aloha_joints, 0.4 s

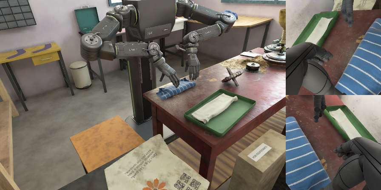R joints 65 58 -97 137 33 -58 65, 366 -112 839, -11 6 -99, 88 48 -7, 81, tips 13 -11 103, 18 89 104, 3 89 105, -10 90 102, -23 88 86. L joints 68 41 -100 134 30 -70 80, 362 36 840, -11 -6 -99, -90 43 7, 81, tips 13 10 103, 17 -89 104, 3 -90 105, -10 -90 102, -23 -87 86. Torso joints 703. Base. Camera 1058 -676 1305, -74 42 -52, 53 84 -7
[1.185, 0.712, -1.750, 2.331, 0.516, -1.224, 1.389, 1.00, 0.013, 0.010, 0.103, 0.017, -0.089, 0.104, 0.003, -0.090, 0.105, -0.010, -0.090, 0.102, -0.023, -0.087, 0.086, 1.138, 1.021, -1.697, 2.383, 0.578, -1.016, 1.130, 1.00, 0.013, -0.011, 0.103, 0.018, 0.089, 0.104, 0.003, 0.089, 0.105, -0.010, 0.090, 0.102, -0.023, 0.088, 0.086, 0.703, 0.000, 0.000, 0.000]

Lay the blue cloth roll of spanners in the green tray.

[0.970, 0.577, -1.738, 2.262, 0.186, -1.337, 1.705, 1.00, 0.013, 0.010, 0.104, 0.017, -0.088, 0.105, 0.003, -0.090, 0.105, -0.010, -0.090, 0.102, -0.023, -0.087, 0.086, 0.918, 0.950, -1.686, 2.370, 0.188, -1.064, 1.524, 1.00, 0.013, -0.010, 0.103, 0.018, 0.089, 0.104, 0.003, 0.089, 0.105, -0.010, 0.091, 0.102, -0.023, 0.088, 0.086, 0.704, 0.000, 0.000, 0.000]
